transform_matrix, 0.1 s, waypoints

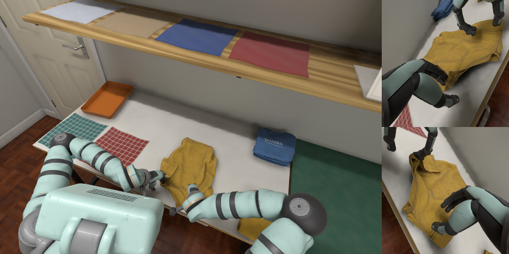R 428 -65 861, 1 0 -100, 94 35 1, 34, tips 13 16 104, 18 62 105, 3 62 105. L 425 85 863, 0 -1 -100, -94 35 0, 34, tips 13 -16 105, 18 -63 105, 3 -62 106. Base. Camera 118 -149 1641, 64 22 -74, 38 -92 5
right matrix: -0.351 0.936 0.005 0.428 0.936 0.351 0.002 -0.065 0.000 0.005 -1.000 0.861; gripper: 0.034; thumb: 0.013 0.016 0.104; index: 0.018 0.062 0.105; middle: 0.003 0.062 0.105
left matrix: -0.354 -0.935 0.001 0.425 -0.935 0.354 -0.007 0.085 0.006 -0.004 -1.000 0.863; gripper: 0.034; thumb: 0.013 -0.016 0.105; index: 0.018 -0.063 0.105; middle: 0.003 -0.062 0.106
base: 0.000 0.000 0.000

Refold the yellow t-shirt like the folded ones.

right matrix: -0.478 0.878 0.014 0.445 0.878 0.478 0.019 -0.079 0.009 0.022 -1.000 0.861; index: 0.018 0.063 0.105; middle: 0.004 0.063 0.105
left matrix: -0.473 -0.881 0.014 0.440 -0.881 0.473 -0.020 0.102 0.011 -0.022 -1.000 0.863; thumb: 0.013 -0.015 0.105
